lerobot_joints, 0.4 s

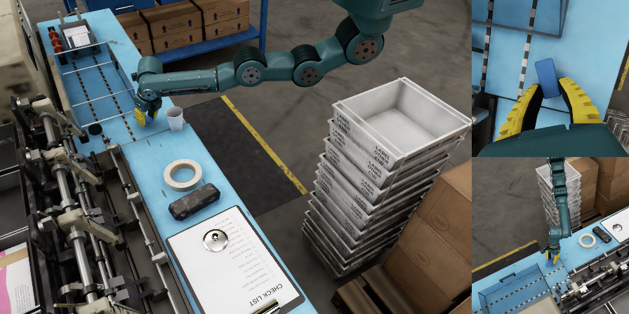R joints 23 61 18 8 -12 -73 -138, 548 -350 32, 14 -28 -95, -89 -45 0, 31. Torso joints 241. Camera 707 624 827, -32 -61 -73, -88 47 0
{"j1.pos": 23.2, "j2.pos": 61.3, "j3.pos": 18.2, "j4.pos": 7.7, "j5.pos": -12.1, "j6.pos": -73.4, "j7.pos": -137.9, "grip.pos": 34, "t1.pos": 241.5}

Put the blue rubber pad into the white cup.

{"j1.pos": 22.7, "j2.pos": 55.6, "j3.pos": 29.1, "j4.pos": 7.8, "j5.pos": -11.9, "j6.pos": -78.9, "j7.pos": -138.5, "grip.pos": 29, "t1.pos": 241.5}
